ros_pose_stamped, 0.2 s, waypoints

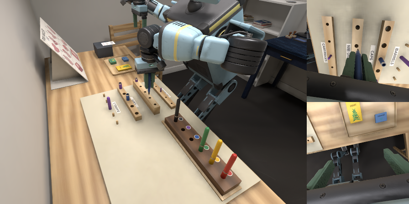R 340 -207 245, 0 0 -100, 0 -100 0, 110. L 476 187 125, 1 -1 -100, 98 -17 1, 14. Base. Camera 759 741 534, -38 -68 -63, -88 47 2
right_pose: {position: {x: 0.3395, y: -0.2074, z: 0.2446}, orientation: {x: 1.000, y: 0.000, z: 0.000, w: 0.000}}
right_gripper: {position: 0.1100}
left_pose: {position: {x: 0.4764, y: 0.1867, z: 0.1248}, orientation: {x: 0.766, y: 0.643, z: -0.001, w: 0.007}}
left_gripper: {position: 0.0135}
base: {forward: 0.0000, left: 0.0000, turn_left: 0.000}

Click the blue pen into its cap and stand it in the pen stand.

right_pose: {position: {x: 0.3396, y: -0.2070, z: 0.2449}, orientation: {x: 1.000, y: 0.000, z: 0.000, w: 0.000}}
left_pose: {position: {x: 0.5197, y: 0.1600, z: 0.1423}, orientation: {x: 0.945, y: 0.326, z: 0.001, w: 0.004}}
left_gripper: {position: 0.0005}
base: {forward: -0.0004, left: 0.0003, turn_left: 0.000}
